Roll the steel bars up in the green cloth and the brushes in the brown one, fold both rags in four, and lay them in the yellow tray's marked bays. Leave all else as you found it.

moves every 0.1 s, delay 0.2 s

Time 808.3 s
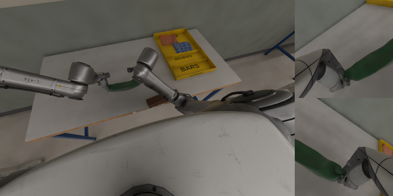C564 R488633347499598478473520594000t517539634i519554635m507548568r488546560e556633302 L437633332512598482528479406000t516463635i519447635m507451568r489453560e368533286

Rt506543477 Lt506456477 B500495500
Rt506543477 Lt506456477 B501495500
Rt506543477 Lt506456477 B501495500
Rt506543477 Lt506456477 B501494500
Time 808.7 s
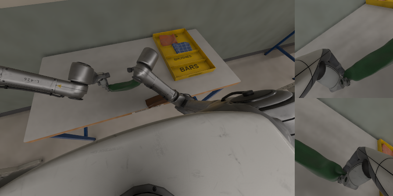C564 R488633347499598478473521594000t517539634i519554635m507548568r488546560e556633301 L437633332513598482528479406000t516463635i519447635m507451568r489453560e368533286

Rt506543477 Lt506456477 B500494500
Rt506543477 Lt506456477 B500494500
Rt506543477 Lt506456477 B500495500
Rt506543477 Lt506456477 B501495500
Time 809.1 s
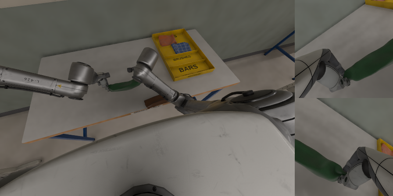C564 R488633347499598478473521594000t517539634i519554635m507548568r488546560e556633301 L437633332513598482528479406000t516463635i519447635m507451568r489453560e368533285

Rt506543477 Lt506456477 B501494500
Rt506543477 Lt506456477 B501494500
Rt506543477 Lt506456477 B500494500
Rt506543477 Lt506456477 B500495500
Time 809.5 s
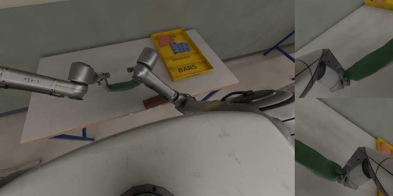C564 R489633347499598478473521594000t517539634i519554635m507548568r488546560e557633301 L437633332513598482528479406000t516463635i519447635m507451568r489453560e368533286

Rt506543477 Lt506456477 B500495500
Rt506543477 Lt506456477 B501495500
Rt506543477 Lt506456477 B501495500
Rt506543477 Lt506456477 B501495500
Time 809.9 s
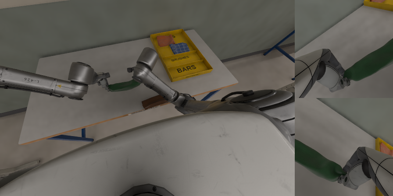C564 R488633347499598478473520594000t517539634i519554635m507548568r488546560e556633302 L437633332512598482528479406000t516463635i519447635m507451568r489453560e368533286

Rt506543477 Lt506456477 B500496500
Rt506543477 Lt506456477 B500496500
Rt506543477 Lt506456477 B500496500
Rt506543477 Lt506456477 B500496500
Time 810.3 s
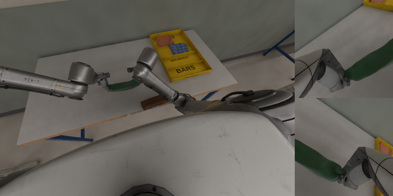C565 R488633347499598478473521594000t517539634i519554635m507548568r488546560e556633301 L437633332512598482528479406000t516463635i519447635m507451568r489453560e368533285

Rt506543477 Lt506456477 B500497500
Rt506543477 Lt506456477 B501497500
Rt506543477 Lt506456477
Rt506543477 Lt506456477 B500498500
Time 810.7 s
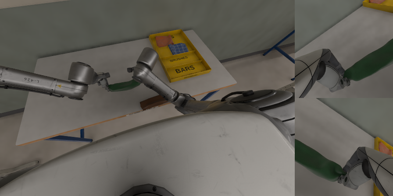C564 R488633347499598478473521594000t517539634i519554635m507548568r488546560e556633301 L437633332512598482528479406000t516463635i519447635m507451568r489453560e368533286

Rt506543477 Lt506456477
Rt506543477 Lt506456477i509541472 B500498500
Rt506543477 Lt506456477
Rt506543477 Lt506456477
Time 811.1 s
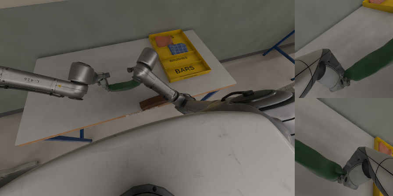C564 R488633347499598478473521594000t517539634i519554635m507548568r488546560e556633301 L437633332512598482528479406000t516463635i519447635m507451568r489453560e368533286

Rt506543477 Lt506456477
Rt506543477 Lt506456477
Rt506543477 Lt506456477 B500499500
Rt506543477 Lt506456477
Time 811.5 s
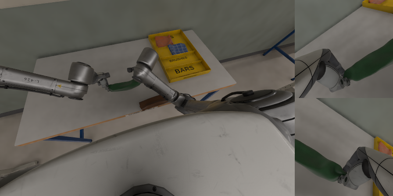C564 R488633347499598478473521594000t517539634i519554635m507548568r488546560e556633301 L437633332513598482528479406000t516463635i519447635m507451568r489453560e368533285

Rt506543477 Lt506456477 B500498500
Rt506543477 Lt506456477
Rt506543477 Lt506456477 B501498500
Rt506543477 Lt506456477 B501497500
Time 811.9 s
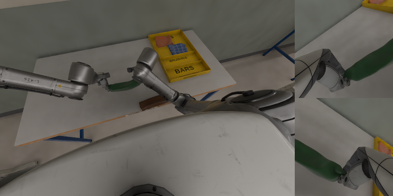C564 R488633347499598478473521594000t517539634i519554635m507548568r488546560e556633301 L437633332513598482528479406000t516463635i519447635m507451568r489453560e368533286

Rt506543477 Lt506456477 B500496500
Rt506543477 Lt506456477 B500497500
Rt506543477 Lt506456477 B500497500
Rt506543477 Lt506456477 B500496500
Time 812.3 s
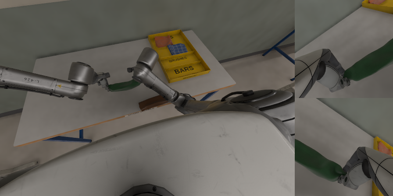C564 R489633347499598478473521594000t517539634i519554635m507548568r488546560e556633301 L437633332513598482528479406000t516463635i519447635m507451568r489453560e368533285

Rt506543477 Lt506456477 B500495500
Rt506543477 Lt506456477 B501495500
Rt506543477 Lt506456477 B501495500
Rt506543477 Lt506456477 B501495500
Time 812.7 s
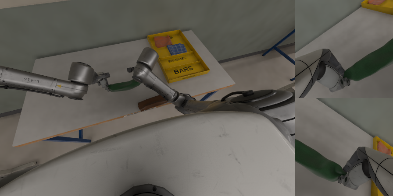C564 R488633347499598478473521594000t517539634i519554635m507548568r488546560e556633302 L437633332513598482528479406000t516463635i519447635m507451568r489453560e368533286

Rt506543477 Lt506456477 B500495500
Rt506543477 Lt506456477 B500495500
Rt506543477 Lt506456477 B500495500
Rt506543477 Lt506456477 B501494500
